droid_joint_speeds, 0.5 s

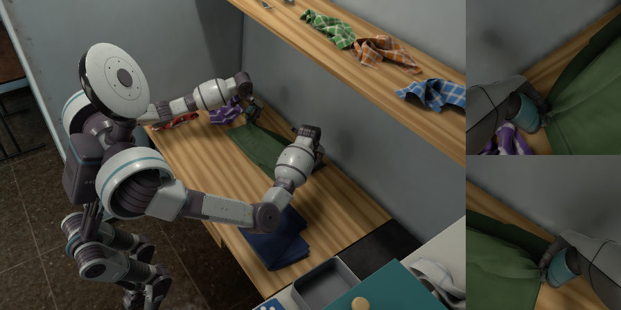R joints 77 22 -43 73 35 -85 31, 890 -156 872, -24 0 -97, 97 -3 -24, 0, tips 21 52 151, 29 71 154, 5 70 154. L joints 70 28 -30 79 36 -93 19, 837 268 871, -33 1 -94, -94 1 33, 0, tips 23 -50 152, 30 -69 154, 7 -66 152. Torso joints 472. Base. Camera -124 -1005 2212, 39 58 -71, 84 -54 2

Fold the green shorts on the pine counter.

[0.00, 0.01, 0.01, 0.04, 0.00, -0.03, 0.01, 1.00, 0.000, 0.000, 0.000, 0.000, 0.000, 0.000, 0.000, 0.000, 0.000, 0.00, 0.01, 0.01, 0.02, 0.00, -0.02, 0.01, 1.00, 0.000, 0.000, 0.000, 0.000, 0.000, 0.000, 0.000, 0.000, 0.000, 0.000, 0.000, 0.000, 0.000]
